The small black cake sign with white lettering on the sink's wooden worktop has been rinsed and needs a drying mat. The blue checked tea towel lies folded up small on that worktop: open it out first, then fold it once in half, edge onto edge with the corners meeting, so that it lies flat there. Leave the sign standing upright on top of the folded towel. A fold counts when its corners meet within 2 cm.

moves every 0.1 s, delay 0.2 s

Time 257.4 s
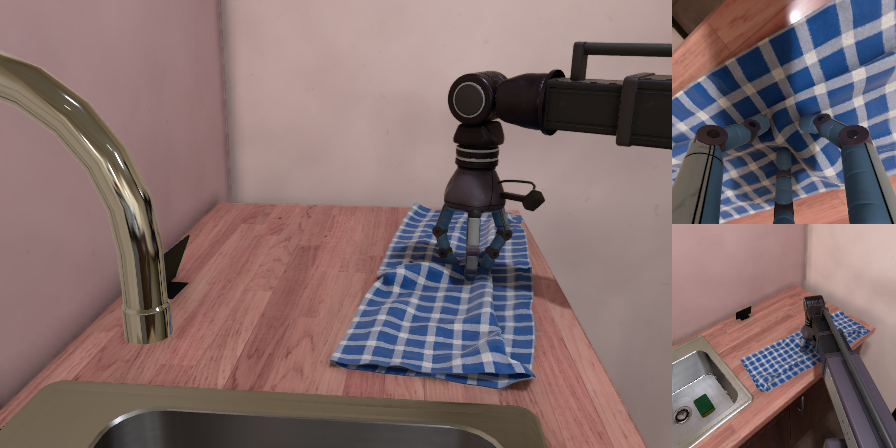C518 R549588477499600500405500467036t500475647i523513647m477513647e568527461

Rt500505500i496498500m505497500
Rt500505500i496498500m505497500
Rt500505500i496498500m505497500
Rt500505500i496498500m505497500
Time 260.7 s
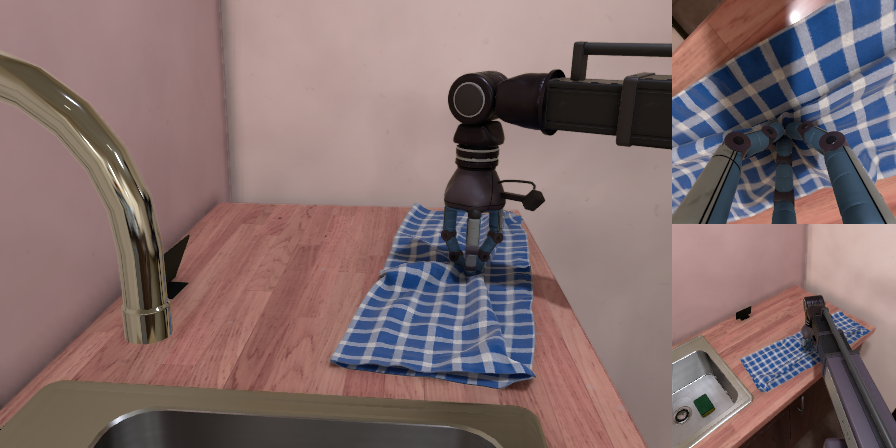C518 R549588477499600500405500467003t500491648i509506647m493505648e568526461

R500473500e499474500
R500474500e499474500
R500481500e500482500
hold
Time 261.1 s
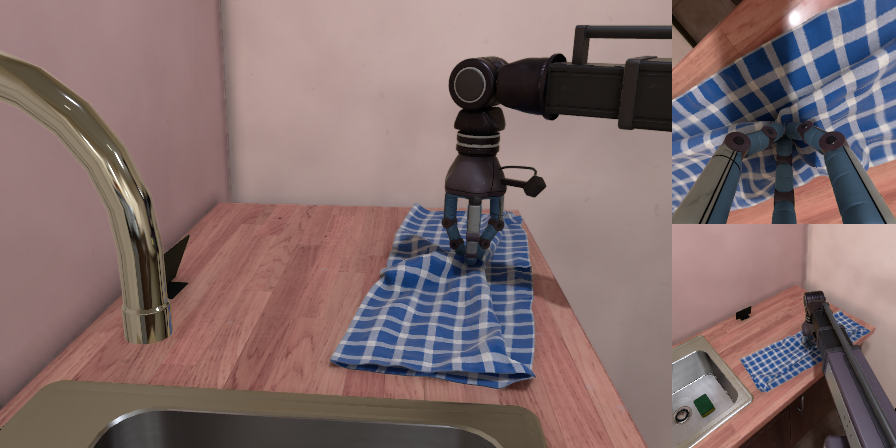C518 R549581477499600500405500467002t500491648i509505647m493505648e568518461

hold
hold
hold
R499500500499500496500
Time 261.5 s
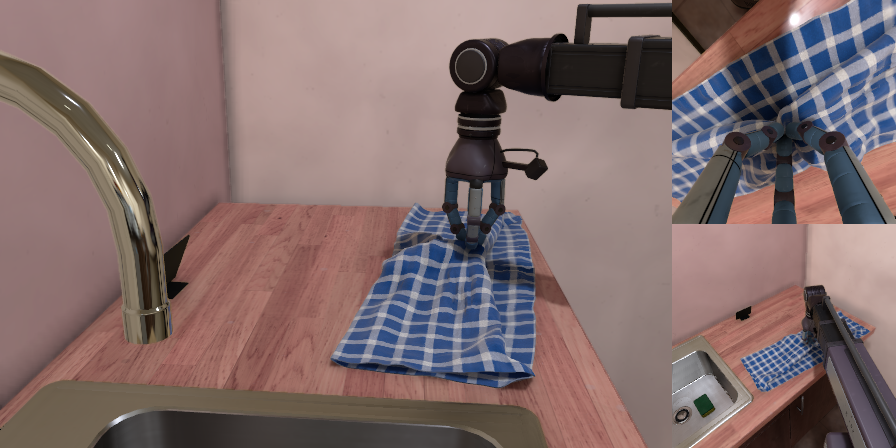C518 R549577477499600500405500467002t500491648i509505647m493505648e568516461

R499500500499500493500
R497499501498500488500
R497497501498500484500
R497495500497500482500
R497493500497500481500
